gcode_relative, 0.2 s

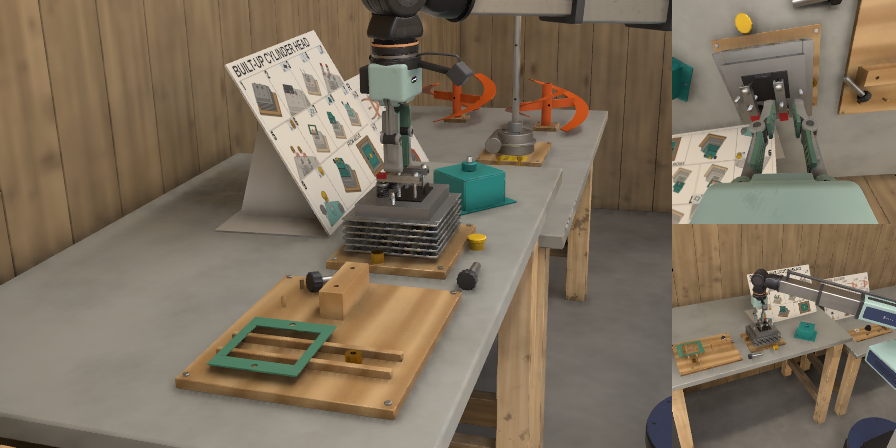R 563 597 133, 0 0 -100, 7 100 0, 22. Base. Camera 205 1755 446, 35 -88 -32, -94 -35 -4

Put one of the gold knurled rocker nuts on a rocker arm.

G91 G1 X1.7 Y11.4 Z7.4 A0.0 B0.0 C-14.6 S22.4
